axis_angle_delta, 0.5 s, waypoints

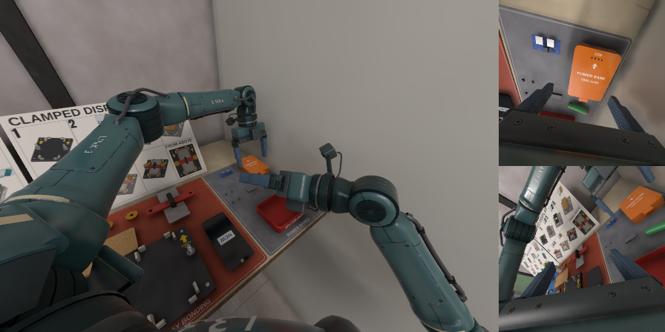R 381 140 143, 14 95 -29, 71 -30 -64, 102. L 574 245 67, -11 -21 -97, 88 -47 0, 102. Base. Head 25 36. Camera 109 38 396, 74 35 -58, 43 -90 0

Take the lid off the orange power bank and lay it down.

right position: 7.4 6.0 -4.8; rotation: -0.92 -0.39 -0.10 24.6
left position: 0.0 0.0 0.0
base: 0.0 0.0 0.0
head: -0.1 -0.1
